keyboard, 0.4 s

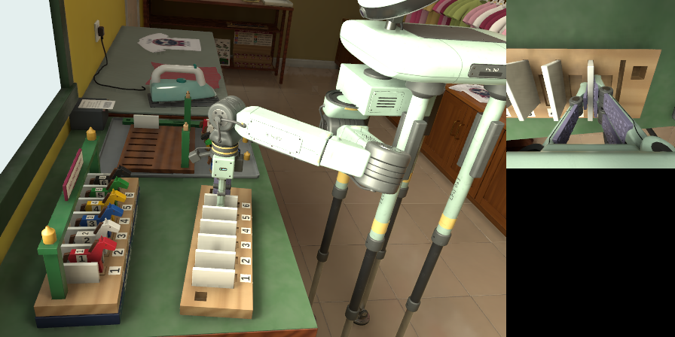R -20 627 892, 0 100 0, -1 0 100, 6. Base. Camera 1524, 5 50 86, 99 -10 0

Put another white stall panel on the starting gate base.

> d1 r10 z12
